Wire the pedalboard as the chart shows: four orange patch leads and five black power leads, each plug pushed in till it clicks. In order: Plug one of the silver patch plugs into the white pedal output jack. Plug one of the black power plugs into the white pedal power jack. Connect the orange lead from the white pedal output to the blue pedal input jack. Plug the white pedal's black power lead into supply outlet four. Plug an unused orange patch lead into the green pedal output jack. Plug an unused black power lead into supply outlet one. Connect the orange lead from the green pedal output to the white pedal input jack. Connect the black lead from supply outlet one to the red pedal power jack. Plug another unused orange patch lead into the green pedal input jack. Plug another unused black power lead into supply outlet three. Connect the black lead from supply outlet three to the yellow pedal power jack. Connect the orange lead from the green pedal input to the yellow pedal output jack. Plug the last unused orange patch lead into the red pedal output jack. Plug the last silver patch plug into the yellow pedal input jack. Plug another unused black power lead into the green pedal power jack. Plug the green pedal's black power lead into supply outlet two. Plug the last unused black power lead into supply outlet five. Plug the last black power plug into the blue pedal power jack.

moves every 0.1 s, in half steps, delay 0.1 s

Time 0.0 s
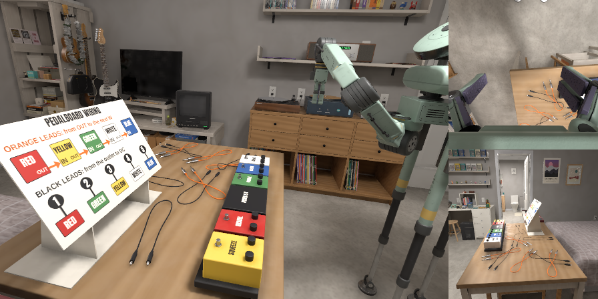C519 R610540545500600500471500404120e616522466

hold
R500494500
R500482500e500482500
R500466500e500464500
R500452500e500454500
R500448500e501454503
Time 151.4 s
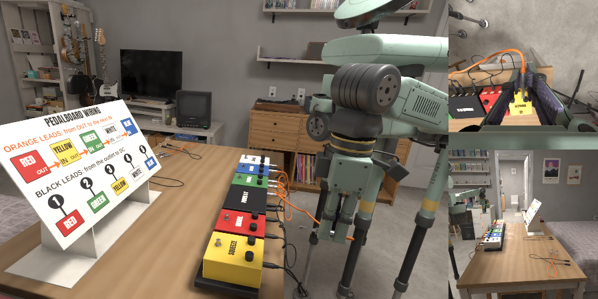C519 R553570342500600500472500404012e628529388

R492556540500492500500
R467554560500492500500e505518498
R455554567500494500500e495514496
R455554558500496500500e485518491
R461554541502496501500e485528489
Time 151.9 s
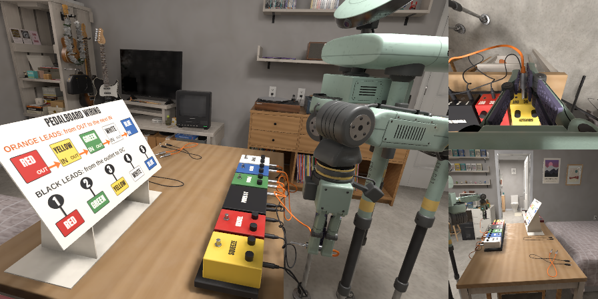C519 R550585353501600499479499402012e633535389

R467552522e485526489
R475546510e485522491
R482534505e486514493
R490522502
R496508500
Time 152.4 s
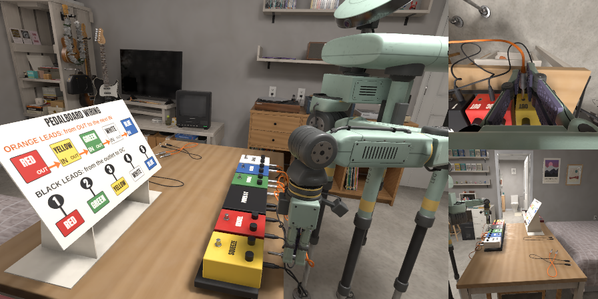C519 R543598359500600500481500402012e628541386

hold
hold
R497502501
R494502499
R488502501
R486500502
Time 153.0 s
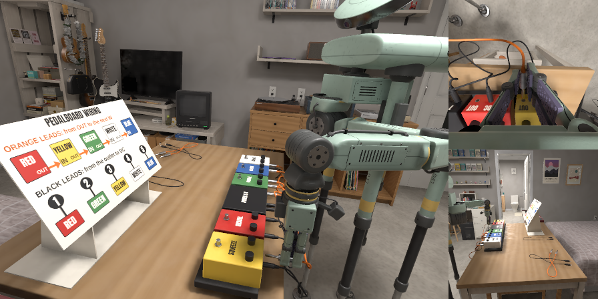C519 R541599359500600500481500402012e628542386

R480500504
R476500504
R473500505
R472500507
R471500506
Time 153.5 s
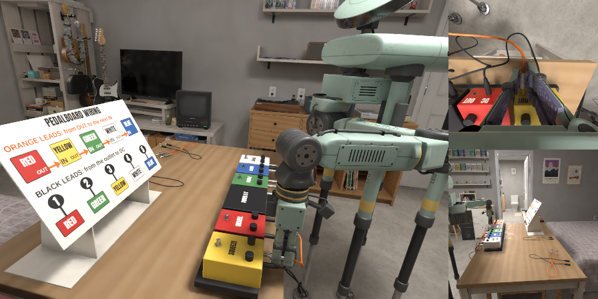C519 R536599360500600500481500402012e623542384

R468500507
R473500505
R483500503
hold
hold
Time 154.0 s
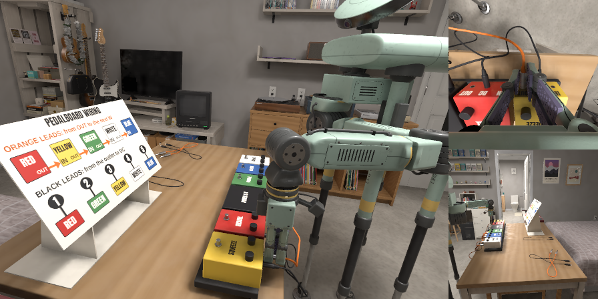C519 R533599361502600500481500402012e619542383

R493500501
R498500499500500504510
R500500500501500503506
hold
hold
hold
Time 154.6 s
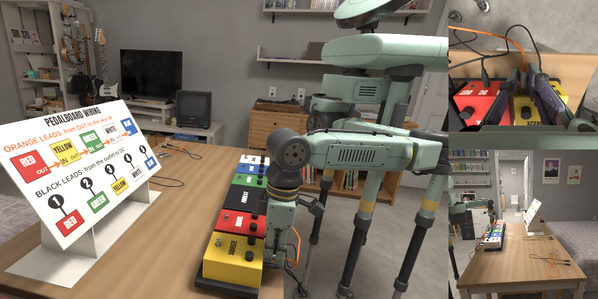C519 R532599361501600500481500402018e620543383

R502490501e505488503
R503474499
R504452500
R505438504
R496438518500496500500e496462505
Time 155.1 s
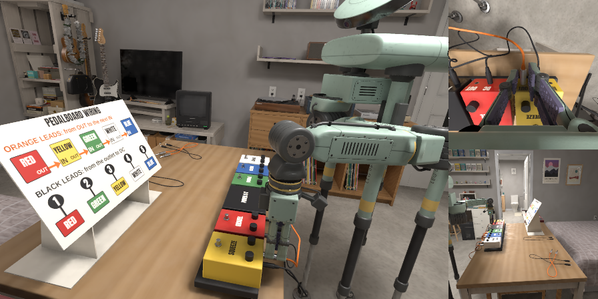C519 R533594361500600500481500402018e620539384

R484448539500494500517
R468468564500490500500
R456486585500486500500
R449496595500486500500e459484494
R445498598500484500500e450480494
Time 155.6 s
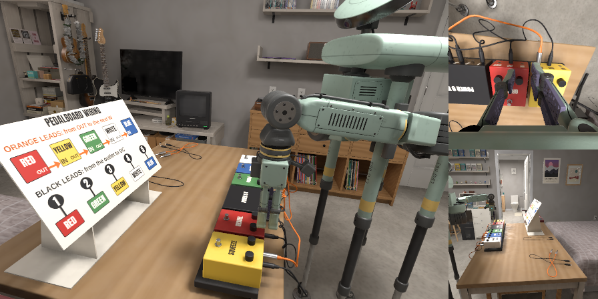C519 R527582374500600499488500401034e616533384

R443500602502484501500e441482494
R444500600502484501500e438484495
R444500600502484501500e430484498
R443500602502484501500e424482502
R444500600502484501500e422482505
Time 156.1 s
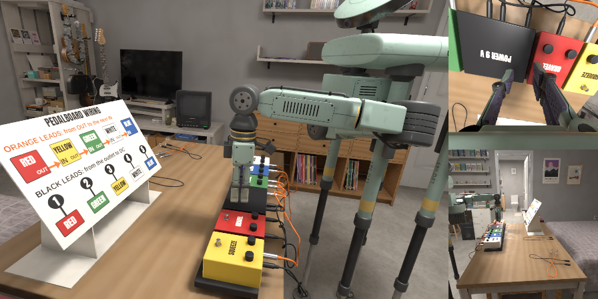C519 R512582401500600499503499400035e600527382

R443500602502484501500e416482509
R446500601500484500500e414482515
R444500600499484502500e410482522
R443500602501484503500e408484527
R443500602502484501500e407484534
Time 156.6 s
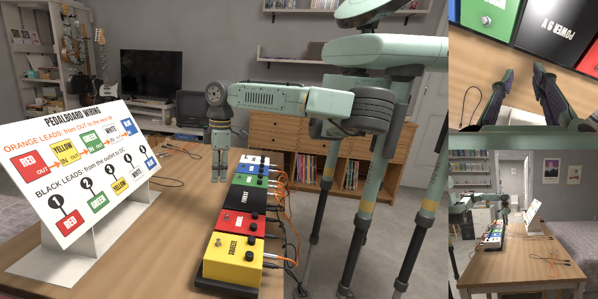C519 R497582428500600499518499402035e577522386

R444500600502484501500e404506534
R445500598501484503500e403522536
R444500600501484503500
R443500603500484500500
R443500603500484500500
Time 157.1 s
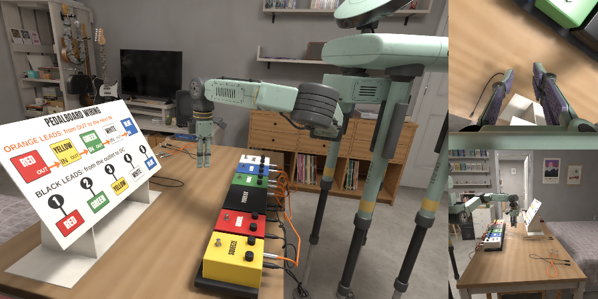C519 R482582455500600500533500405035e551523396

R447500599499484502500e423492570
R444500600501484503500e427492576
R443500602501484503500e429496581
R443500602501484503500e430502588
R445500598499484502500e440504589
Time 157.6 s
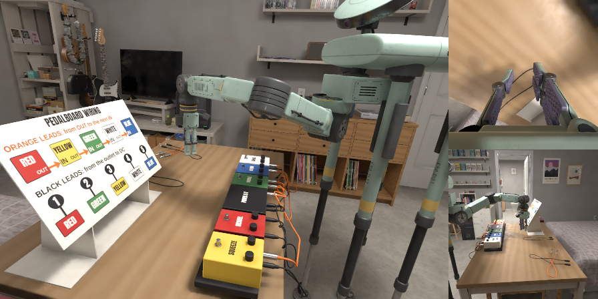C519 R467582483500600499547499412035e528521417

R444500600501484503500e444506595
R442500599501484503500e449510600
R442500599501484503500e454512607
R443500602501484503500e459514615
R443500602499484502500e469518622
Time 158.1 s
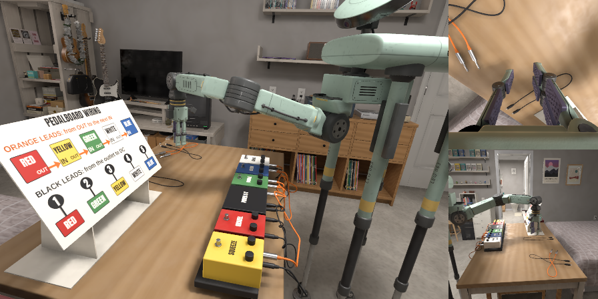C519 R452582509500600499560499420035e513524444

R442500599499484502500e478520631
R446506592501486503500
R452514583500488504500
R463530560500490504500
R477542535501494503500
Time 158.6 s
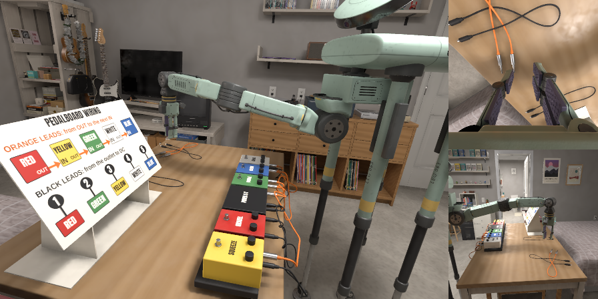C519 R438583535500600499570499429035e508530479

R486552516
R494552504
R498542499499500502500
R499526497
R498514499
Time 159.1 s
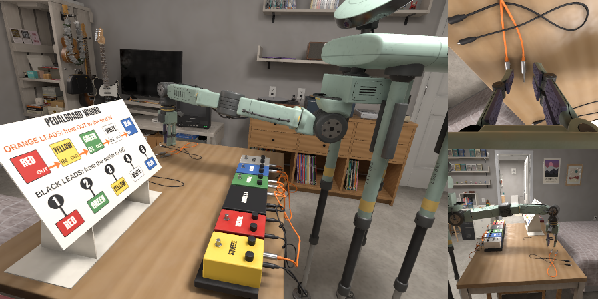C519 R435595540500600499572499431035e507538487

R498504499
hold
hold
hold
R503514499501498498492
R503530499503496499500e496508489
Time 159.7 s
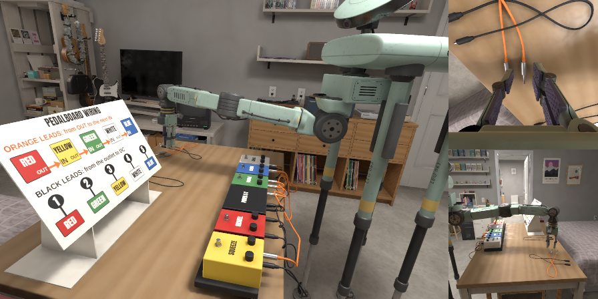C519 R435597540499600499572500431035e507539486

R503548499503496499500e494516489
R502552501e497520492
R502546501500498500500
R500530500
R500514500
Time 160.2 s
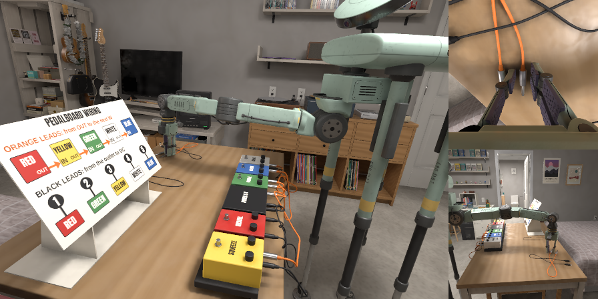C519 R435609540500600500574500433027e506543484

hold
hold
R500500500500500500473
hold
hold
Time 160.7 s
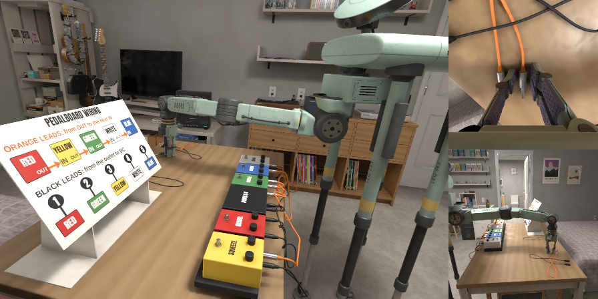C519 R435610540500600500574500433025e506544484

hold
hold
hold
hold
hold
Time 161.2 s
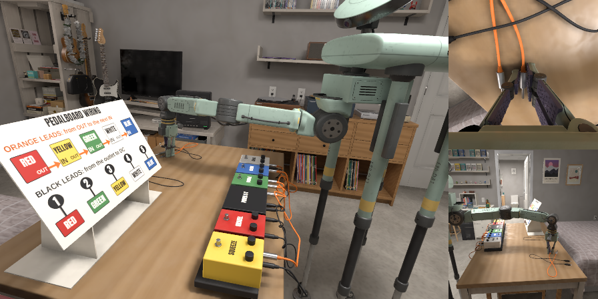C519 R435610540500600500574500433012e506544484

hold
hold
R500488500
R500474500
R500450500
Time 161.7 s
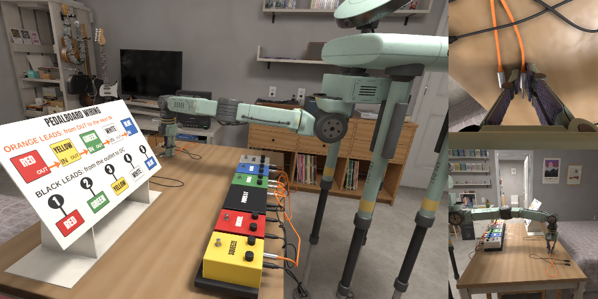C519 R435608540500600500574500433012e506544484

R500432500
R500416500
R501412498
R506414492500502500500e506454501
R513426482501504498500e507456477
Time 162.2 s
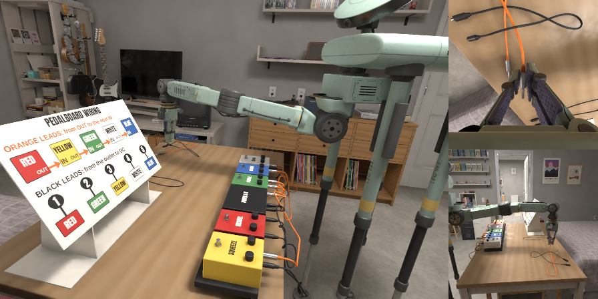C519 R435589540500600500574500433012e507536486

R528446460501508498500e502456430
R543468441501510498500
R557484421500514500500
R567494410501516498500
R568500406500518496500e527480371
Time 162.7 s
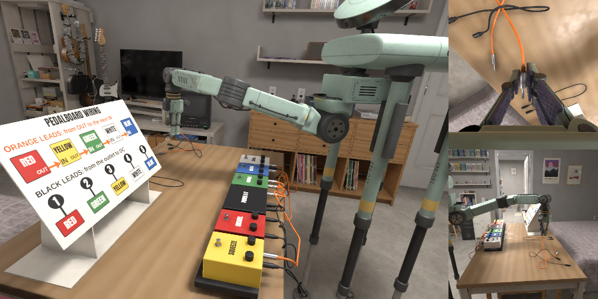C519 R446578525498600500567501426012e509525464

R568502406500518496500e535480384
R568502406499518497500e544482388
R568500406499518497500
R569500404499518497500
R568500406499516497500
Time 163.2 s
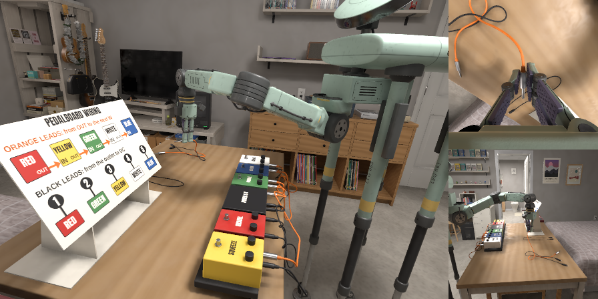C519 R464578500499600500554500416012e519520432

R568502406501516498500e568496408
R568500408501518498500e571498414
R564500411499518497500e572502421
R557500421499516497500e568504435
R551502429499512497500e564506444
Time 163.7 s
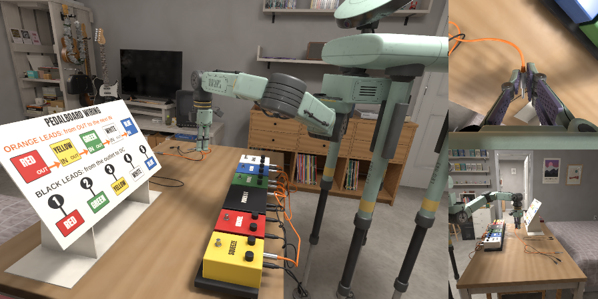C519 R482578476499600500541500409012e537519408

R548502436501512498500e561508451
R543500441501512498500
R540500444499510497500
R540500444499510497500
R541500446500510500500
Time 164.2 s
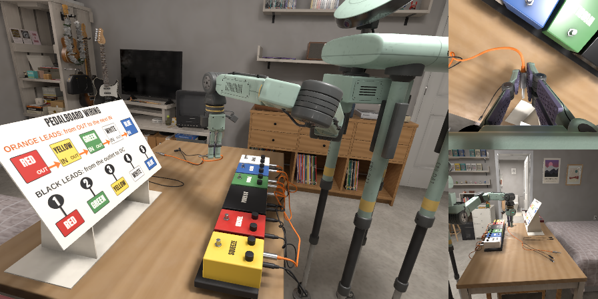C519 R494578460500600500531500405012e554521394

R542500444500510500500e563510470
R540500444498510499500e564508473
R540500444499510497500e566512473
R542500444501510498500e566516478
R542500444500512500500e567516481
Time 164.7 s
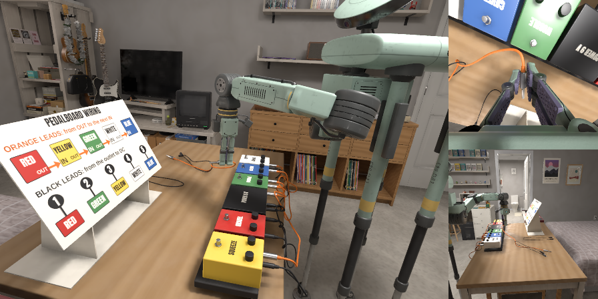C519 R505578445500600500522500402012e571525386

R539500445500512500500
R540500444498510499500
R542500444499510497500
R542500443498510499500
R542500443500510500500e568516497
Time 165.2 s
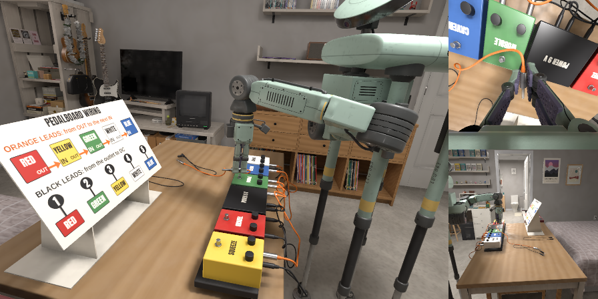C519 R516578430500600500512500401012e590530382

R540500444500510500500e569512499
R539500445499510497500e569496504
R542500444499510497500e570484511
R542500444500510500500e567496512
R541500442500510500500e564510510
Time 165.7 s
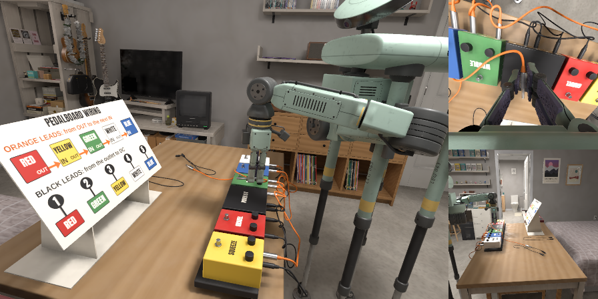C519 R528578415500600500502500400012e608532382

R539500445500510500500e557512511
R542500444498510499500e560490519
R542500444498510499500e558480523
R542498444498510499500e555496519
R539500445500510500500e546514515
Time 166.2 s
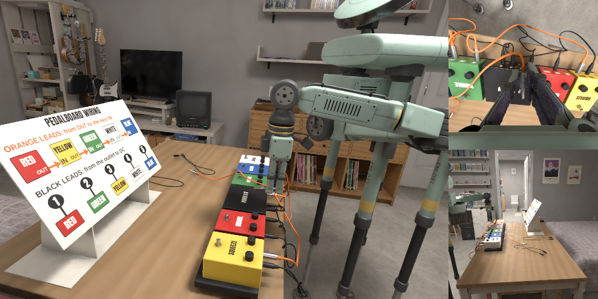C519 R539578400500600500493500400012e625532387

R540500444500510500500e542506518
R541502446499510497500e540496519
R536506451498510499500
R529514456498508499500e523528507
R514526469500506500500e512520503
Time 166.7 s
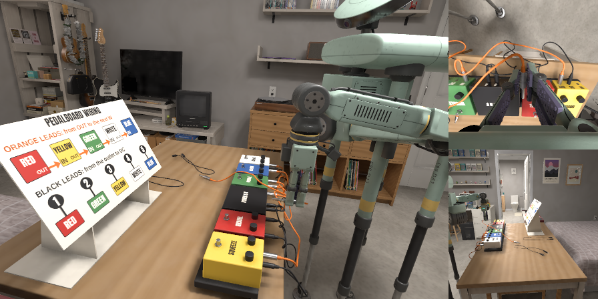C519 R549579386500600500483500401012e637534391

R501540483e504506502
R492552494498502499500e498498499
R487558500e494508495
R485556504e493520492
R487552505e493524492
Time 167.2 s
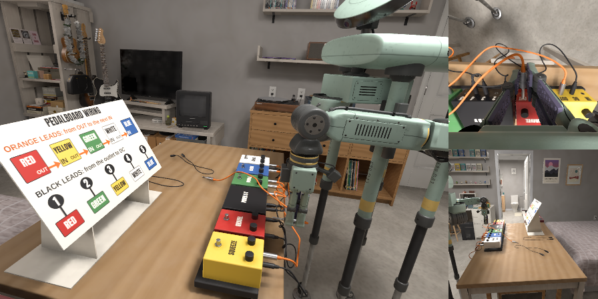C519 R548592383501600500481500402012e638537391

R490538502
R495522502
R497510501
hold
hold
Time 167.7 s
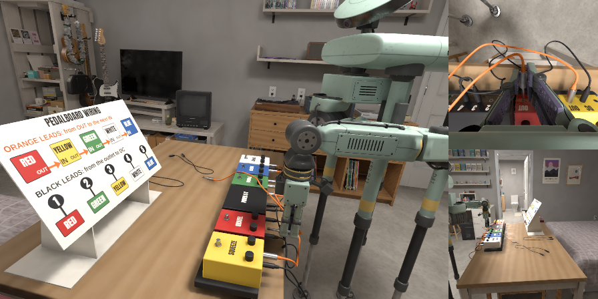C519 R546599383501600500481500402012e636541389

hold
hold
hold
hold
hold
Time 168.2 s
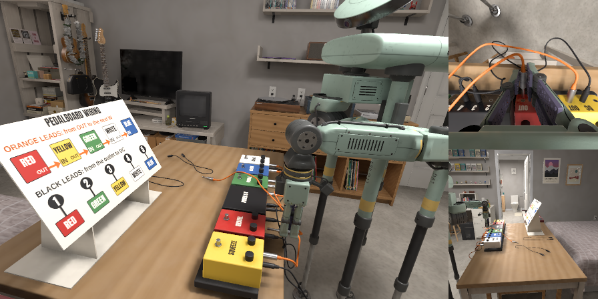C519 R546599383501600500481500402012e636541389

hold
hold
hold
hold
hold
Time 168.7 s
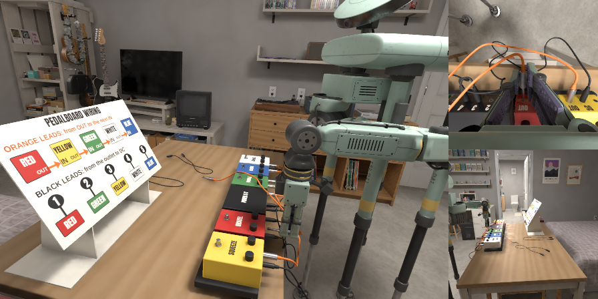C519 R546599383501600500481500402012e636541389

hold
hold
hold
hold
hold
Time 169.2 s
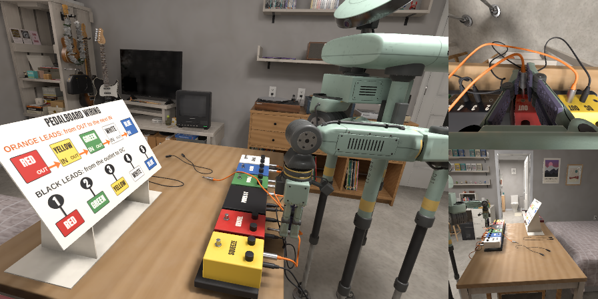C519 R546599383501600500481500402012e636541389

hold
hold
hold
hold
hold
